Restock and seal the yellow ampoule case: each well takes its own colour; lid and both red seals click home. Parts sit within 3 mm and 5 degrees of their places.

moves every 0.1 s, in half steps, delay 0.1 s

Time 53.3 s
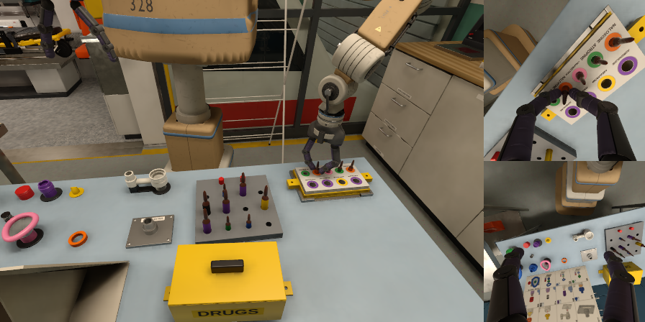C539 R414542388500600500599500486126t500426646i500574647e363458405 L555615382500600500580500439012t500516646i500487647e589510405

L442452459t500503500
L421464443
L409474432
L407476434
L406474432
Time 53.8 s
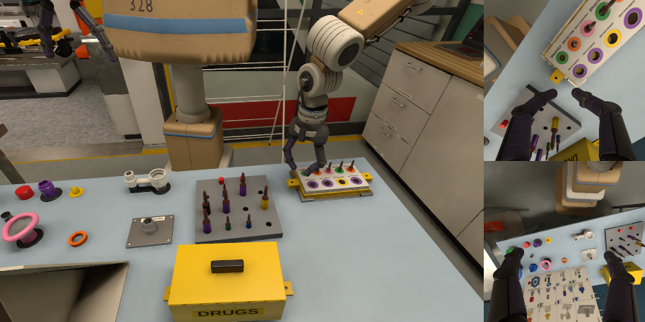C539 R414542388500600500599500486126t500426646i500574647e363458405 L535606367500600500580500439022t500520646i500481647e576508387

L406474432e414486430
L406474432e406484435
L407474434
L407474434
L407478434
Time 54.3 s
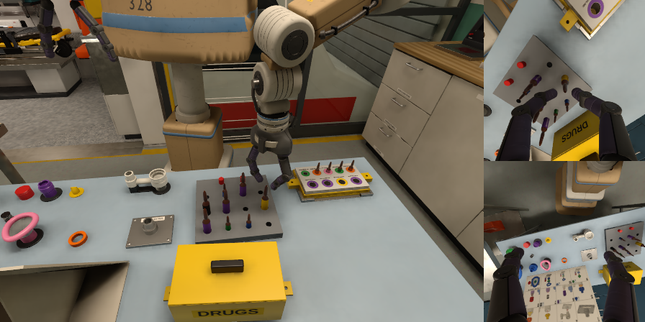C539 R414542388500600500599501486126t500426646i500574647e364458404 L512600348500600500580500440022t500520646i500481647e553505371

L410492437
L420514444499500501500
L444554462
L472586479
L492588494
